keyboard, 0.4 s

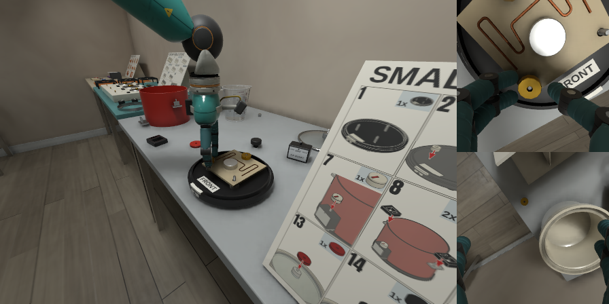R 499 -28 -41, 0 100 0, -16 0 99, 126, tips 0 -75 146, 12 74 147, -12 74 147. L -46 213 365, 0 100 -1, 0 -1 -100, 30, tips 0 24 145, 12 -23 147, -12 -23 146. Base. Head 36 29. Camera 272, 0 48 88, 100 0 0

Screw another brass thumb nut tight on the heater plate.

L> d1 w2 q51 j1
